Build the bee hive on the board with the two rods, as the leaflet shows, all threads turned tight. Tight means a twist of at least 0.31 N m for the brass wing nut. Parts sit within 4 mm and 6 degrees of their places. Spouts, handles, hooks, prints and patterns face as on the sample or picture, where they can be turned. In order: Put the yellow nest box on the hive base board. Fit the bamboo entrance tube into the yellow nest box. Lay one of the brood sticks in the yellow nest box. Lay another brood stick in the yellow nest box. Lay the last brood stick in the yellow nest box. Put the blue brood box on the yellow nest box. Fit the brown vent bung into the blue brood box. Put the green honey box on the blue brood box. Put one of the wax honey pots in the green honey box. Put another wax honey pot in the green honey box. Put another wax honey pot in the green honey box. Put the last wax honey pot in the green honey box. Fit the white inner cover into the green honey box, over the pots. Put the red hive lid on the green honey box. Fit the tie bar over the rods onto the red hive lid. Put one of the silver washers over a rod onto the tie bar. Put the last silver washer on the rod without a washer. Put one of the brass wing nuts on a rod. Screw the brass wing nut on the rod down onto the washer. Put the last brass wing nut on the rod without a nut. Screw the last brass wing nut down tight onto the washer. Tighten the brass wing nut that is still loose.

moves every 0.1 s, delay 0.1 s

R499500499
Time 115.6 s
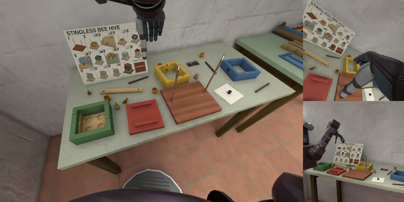C552 R496540331500600500508500600080t513490603i518589604m503590605r489590602l476588586e554486276

hold
Ri501500500r500491501l500498501
Rm501500500r500464495l502480506
Ri502500500m502500500r502447473l505455497
Rr502458456l506449473
Rr502481463l503469461
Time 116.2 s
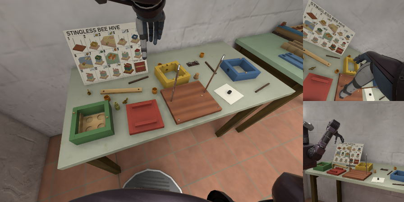C552 R495540331500600500508500600080t513490603i519589604m505590605r490542587l479553589e554486276

Rr501497482l501490471
Rl500500487
Rr500500496l501500495
B500498502
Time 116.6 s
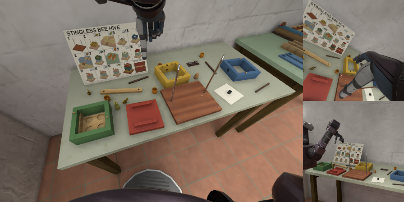C552 R495540331500600500508500600080t513489603i520589604m505590605r492533559l482532552e554486276

B501493506
B503486513
B505478519
B507471525
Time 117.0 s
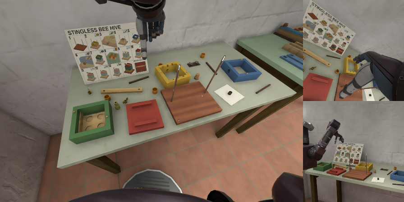C552 R496540331500600500508500600080t513489603i520589604m505590605r492533556l482533550e555486276

B509465531
B510459537
B512453543
B513448547
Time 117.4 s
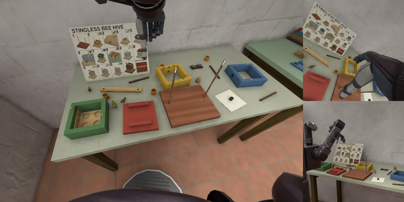C552 R496540331500600500508500600080t513489603i520589604m505590605r492533556l482533550e554486276

B514444550
B516439554
B517437557
B518435559
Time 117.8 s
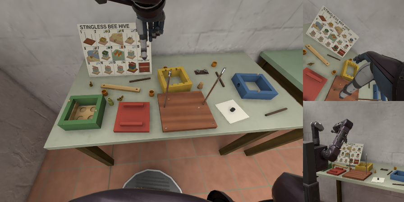C552 R496540331500600500508500600080t513489603i520589604m505590605r492533556l482533550e554486276

B518433561
B518431562
B517433561
B518433561
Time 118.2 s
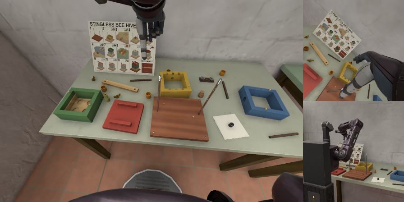C552 R495540331500600500508500600080t513489603i520589604m505590605r492533556l482533550e553486276

B518435559
B517436557
B515440554
B514444551
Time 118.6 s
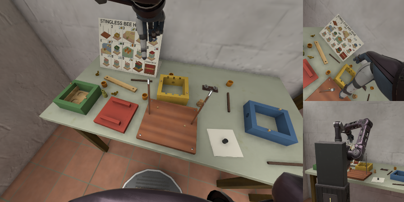C552 R495540331500600500508500600080t513489603i520589604m505590605r492533556l482533550e553486276

B513449546
B512453542
B510459537
B509465532
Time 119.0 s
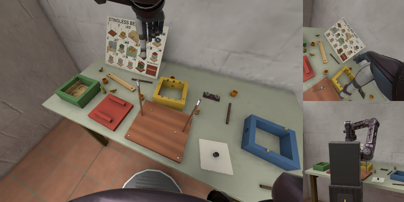C552 R495540331500600500508500600080t513489603i520589604m505590605r492533556l482533550e554486277

B507471526
B505478520
B503485513
B502492507
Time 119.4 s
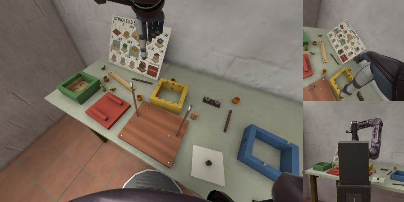C552 R495540331500600500508500600080t513489603i520589604m505590605r492533556l482533550e553486276

hold
hold
hold
hold
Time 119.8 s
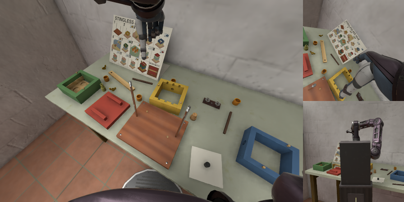C552 R495540331500600500508500600080t513489603i520589604m505590605r492533556l482533550e554486276

hold
hold
hold
R509516509498503500500t500506501i500492501m500493500
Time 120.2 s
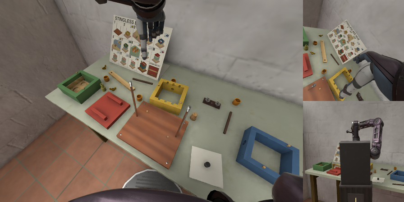C552 R496540331500600500508500600080t513489603i520589604m505590605r492533556l482533550e554486276

R519533518496505500500t500512501i500485501m500488500
R525541523495506501500t500513501m500488500
R525540523495507501500t500512500i500489500m500488500e509518518
R524540522496507501500t500512500i500489500m500488500e507519517
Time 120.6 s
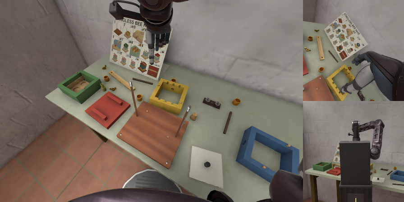C552 R502551337499600495514505599064t513500605i520576605m505579605r492533556l482533550e557491281

R524540522496507500500t500513500i500489500m500488500e507521518
R524540522496507500500t500506500i500499500m500498500
R524540523495506501500t501519497i499492499m500492498r500500498l500501498e513532521
R524541522495506501500t500501500i500498500m500498500r500501500l500501500e514535520
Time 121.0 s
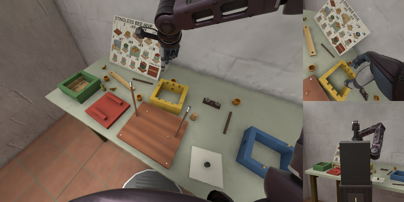C552 R513568347497599489524512596039t513513605i520565606m505566605r492533556l482533550e560500289

R525540522496507501500t501517496i499488498m500489498r500501499l500500499e513537518
R524539521497507501500t499495501i501501500m500499501r500500501l500500501e512537516
R523538521496506502500
R521534519497505501500l500500501
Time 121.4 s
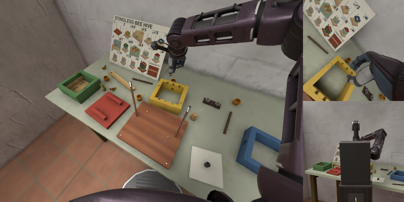C552 R524587357493598481533520592024t513523604i520559605m505560605r492534555l482533550e566520299

R518530516498505501500
R513523512
R509516508499502500500e504520504
R504508504
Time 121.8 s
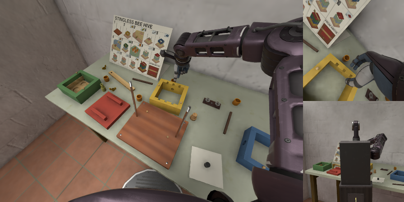C552 R532599364491597478538524589032t512517605i520562605m505562605r492534556l482533550e567529301

R502503501
hold
R499500499
hold
hold
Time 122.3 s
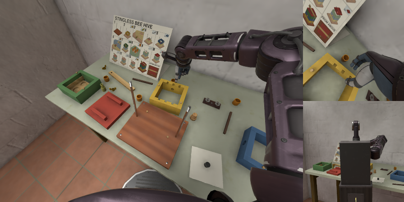C552 R533601365491597478539524589032t512517605i520562605m505562605r492534556l482533550e567531302

hold
hold
R498498498
hold
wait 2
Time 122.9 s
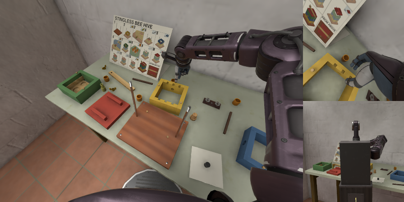C552 R532601364491597478539524589032t512517605i520562605m505562605r492534556l482533550e567530302

R500510499
R502521499
R503524499
R502521499
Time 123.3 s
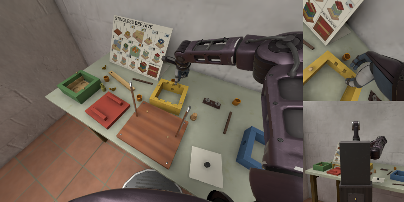C552 R533608364491597477539524589032t512517605i520562605m505562605r492534556l482533550e567534302

R500516499
R499513499
R499510500
R499510499
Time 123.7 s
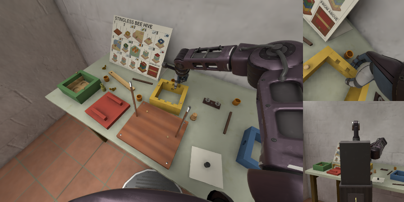C552 R534613364491597478539524589032t512517605i520562605m505562605r492534556l482533550e567537303

hold
R499501499
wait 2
Rt501512500i500489500m500488500
hold
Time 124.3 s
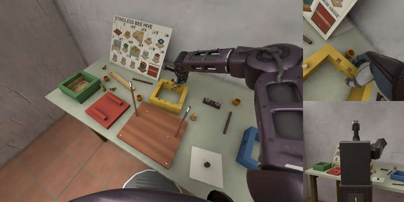C552 R534615364491597478539524589032t512517605i520562605m505561605r492534556l482533550e567539303

Rt500506500m500494500
Rt500504498i499501499m500500498r500500499l500500499
Rt501514494i498497498m500496496r500500497l500500498
Rt503523490i498492496m499491494l501500498
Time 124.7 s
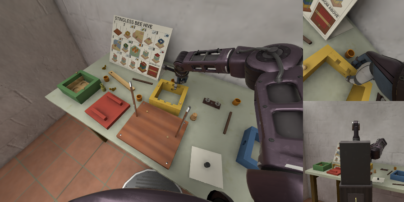C552 R534615364491597478539524589019t513523605i520555606m505555606r492534556l482533550e567539303

R500494499500500501500t502520492l501500498
R500483499499500503500t502521492i499488496m499488495r500500498l501501498
R499473499499498503500m500488496r500500498e506485495
R498469497499495502500m500489497r500500498l500500498
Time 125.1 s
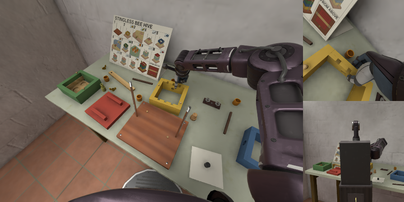C553 R534613364489597477538525589017t513526604i520555604m504555604r492534553l482533547e568538302

R496467495499491501500i499490497r500500498l500500498
R495468493500487501500
R494470492500484501500t501523491r500500498l500500498
R493473491499482500500
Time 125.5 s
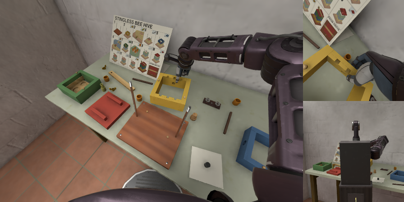C552 R533600363490597476527526593017t513525604i520554604m505554604r492534550l482534545e571531300

R492473490499480500500
R493474490499480500500r500501499l500501499e507490493
R493474490499480500500e506490493
R493473490500480500500e505491494
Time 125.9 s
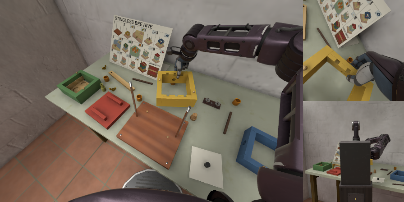C552 R530588358498596474497526596017t513525604i520554604m505555604r492534548l482534543e575525296

R493473490500481500500e505492494
R493474490499481500500t501523491r500501499e504495496
R492474490499480500500e502494497
R492474490499480500500
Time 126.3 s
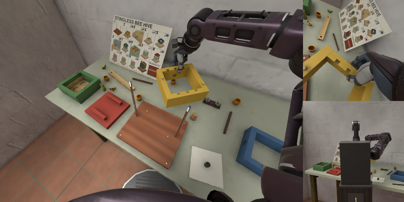C552 R528577355506597474470526592017t513525604i520554604m505555604r492535548l482535543e577522294

R492474490499481500500
R493473489499481500500
R493474489499481500500
R493474489499480500500e497492498
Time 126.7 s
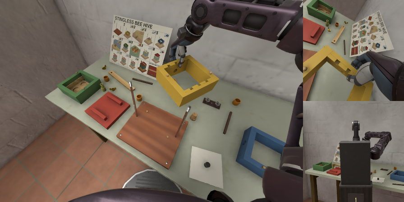C552 R525567351512596477446526580016t512525604i520554604m505555605r492535547l482535543e578520293

R492474490499480499500e493486497
R492473490500480499500e491481496
R492474489500481500500e491480495
R493474488499480500500e489480494
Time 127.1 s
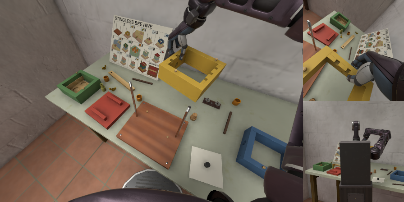C552 R523556347519596482425526561017t512525604i520554604m505555605r492535547l482535543e575514291

R493476488499480499500e488481495
R491480486500481499500e489483495
R488485483500481500500e493487495
R487491480499481500500e496493497
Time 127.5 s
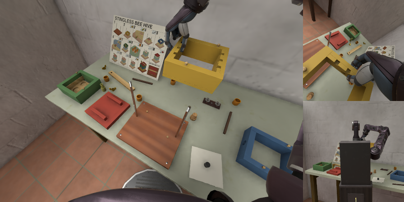C552 R520548342523597488411526537016t512525604i520554604m505555605r492535547l482535543e571507289

R486494478499480499500e498497499
R485497476500480499500e499499500
R485499475500481499500e499499499
R485499474500481499500e497494497
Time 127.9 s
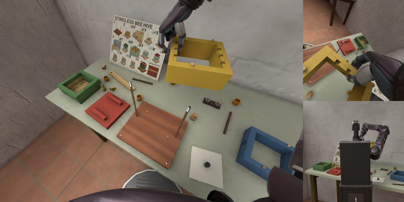C552 R516546335525597494404526514016t512525604i520554604m505555605r492535547l482535543e571506288

R484498475500480499500e495492497
R484499475499480499500e494494499
R485499475499481500500e495498501
R485499475500481500500e495499501
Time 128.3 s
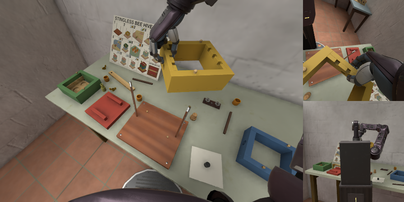C552 R510546325527596501405527486016t512525604i520554604m505555605r492535547l482535543e570504288

R485499475500481499500e494499502
R484499475500480499500e492499503
R484499475500480499500e492499503
R485499475500481499500e491498503
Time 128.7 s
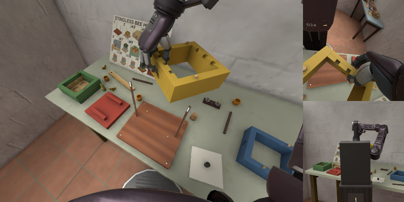C552 R504546315525596509412526460016t512525604i520554604m505555605r492535547l482535543e568503288

R486499475500481499500e490495501
R485499475500480500500e488493500
R485499475500480500500e486492499
R485499475500481499500e485491498
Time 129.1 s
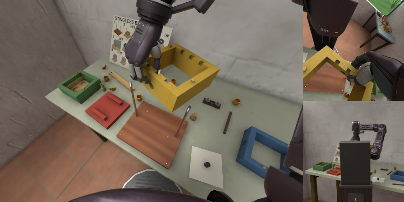C552 R498546305521596516427526437017t512525604i520554604m505555605r492535547l482535543e564502289

R486500477500481499500e485491498
R487501479500482499500i499491498m500491497r499501499e485493499
R490502484500486500500e489495500
R495501491500492500500e494497500
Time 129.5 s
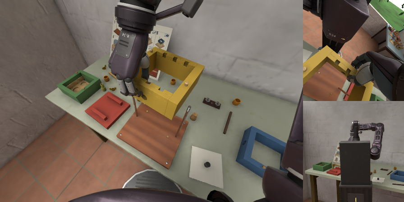C552 R493546296517596521447526419017t512525604i520554604m505555605r492535547l482535543e558499288

hold
R499499499
R498499499501500499500
hold
